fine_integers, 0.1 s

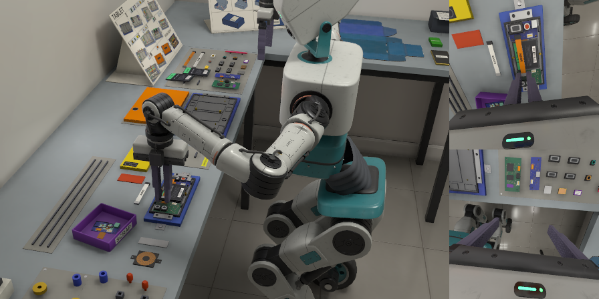R 285 -360 964, 0 0 -100, 0 -100 0, 128. L 380 459 863, 0 1 -100, -100 -7 0, 13. Base. Camera -58 1503 1726, 21 -82 -54, -96 -26 2
28527,-35978,96357,-31415,2,-3,12800,38012,45908,86291,-22905,21461,81,1339,0,0,0

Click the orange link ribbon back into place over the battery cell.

28527,-35994,96360,-31415,2,-5,12800,38043,45870,85842,-22909,21469,77,1107,-17,3,0
